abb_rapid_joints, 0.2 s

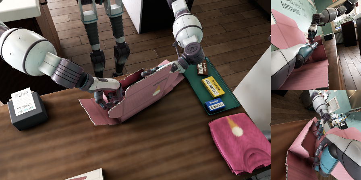R joints 54 52 -58 95 91 -45 -78, 695 -199 69, 45 8 -89, -6 100 6, 0, tips 24 43 133, 27 67 136, 9 56 78. L joints 30 23 -26 85 88 -64 -54, 615 27 -11, -11 -50 -86, -39 82 -42, 37, tips 74 -126 93, 37 -177 119, 5 -189 125. Torso joints 550. Base. Camera 1097 -327 835, -48 26 -84, 42 91 4
T_ROB_R: MoveAbsJ [54.1,51.7,-57.8,95.4,91.0,-45.0,-77.9], vmax, fine, tool0;
T_ROB_R: g_MoveTo 0.0;
T_ROB_R: Set_thumb [23.6,43.1,133.1];
T_ROB_R: Set_index [27.4,67.4,136.4];
T_ROB_R: Set_middle [8.8,56.0,78.2];
T_ROB_L: MoveAbsJ [30.4,23.3,-26.4,85.0,88.0,-63.6,-54.3], vmax, fine, tool0;
T_ROB_L: g_MoveTo 36.6;
T_ROB_L: Set_thumb [74.1,-126.3,93.4];
T_ROB_L: Set_index [37.4,-177.2,119.0];
T_ROB_L: Set_middle [5.1,-189.5,125.4];
Set_torso [550.0];
Set_base [0.0,0.0,0.0];

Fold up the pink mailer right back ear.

T_ROB_R: MoveAbsJ [56.3,54.1,-57.2,97.5,93.7,-47.9,-73.9], vmax, fine, tool0;
T_ROB_R: g_MoveTo 13.0;
T_ROB_R: Set_thumb [23.6,32.1,135.2];
T_ROB_R: Set_index [25.4,80.4,135.4];
T_ROB_R: Set_middle [8.8,53.0,87.2];
T_ROB_L: MoveAbsJ [30.9,23.2,-26.9,84.1,87.4,-63.9,-53.2], vmax, fine, tool0;
T_ROB_L: g_MoveTo 37.0;
T_ROB_L: Set_thumb [73.4,-124.9,95.7];
T_ROB_L: Set_index [37.4,-176.9,119.2];
T_ROB_L: Set_middle [2.5,-187.2,127.8];
Set_torso [549.1];
Set_base [-0.1,0.1,0.0];
